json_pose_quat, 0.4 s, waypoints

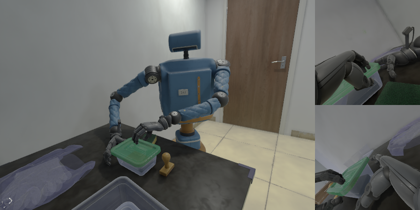R 442 -440 37, 62 76 -19, 78 -63 5, 96, tips 17 -36 107, 32 129 106, 6 131 107, -20 131 104. L 430 -364 77, 16 -63 -76, -37 67 -64, 29, tips 17 -26 124, 26 -72 124, 6 -70 125, -15 -69 121. Camera 1093 -287 442, -96 5 -28, 8 99 -9
{"right": {"position": [0.442, -0.440, 0.037], "rotation": [0.257, -0.687, -0.348, -0.584], "gripper": 0.096, "thumb": [0.017, -0.036, 0.107], "index": [0.032, 0.129, 0.106], "middle": [0.006, 0.131, 0.107], "ring": [-0.020, 0.131, 0.104]}, "left": {"position": [0.430, -0.364, 0.077], "rotation": [0.010, -0.206, 0.914, -0.349], "gripper": 0.029, "thumb": [0.017, -0.026, 0.124], "index": [0.026, -0.072, 0.124], "middle": [0.006, -0.070, 0.125], "ring": [-0.015, -0.069, 0.121]}}

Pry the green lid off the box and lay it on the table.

{"right": {"position": [0.441, -0.440, 0.037], "rotation": [0.254, -0.689, -0.345, -0.585], "thumb": [0.017, -0.037, 0.107], "middle": [0.006, 0.131, 0.108], "ring": [-0.021, 0.130, 0.104]}, "left": {"position": [0.424, -0.368, 0.077], "rotation": [0.046, -0.288, 0.892, -0.346], "gripper": 0.031, "thumb": [0.017, -0.024, 0.123], "index": [0.026, -0.071, 0.124], "middle": [0.006, -0.069, 0.124], "ring": [-0.015, -0.070, 0.121]}}
